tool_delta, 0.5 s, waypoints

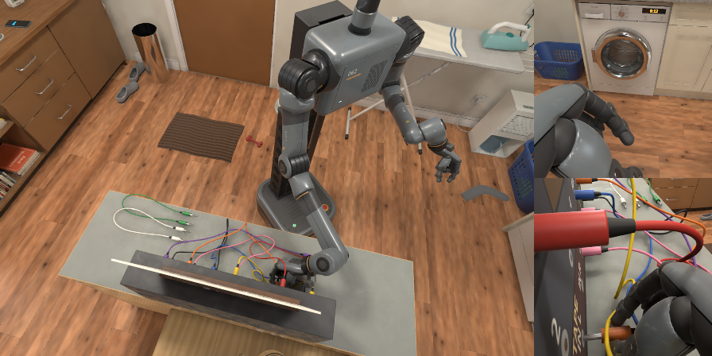R 88 1033 206, -27 83 -48, -75 14 65, 5, tips 17 31 123, 25 62 124, 6 44 74, -13 40 67. L 727 909 579, -1 83 -56, -97 -14 -19, 12, tips 17 -27 123, 25 -66 125, 6 -44 75, -13 -40 67. Base. Camera 1076, 4 85 52, 100 -5 0

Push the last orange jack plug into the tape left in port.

R495505497504498500504t501497501i500502501m500500499r500500500 L500501500t500501500i500500500m500500499r500500500 B500500500
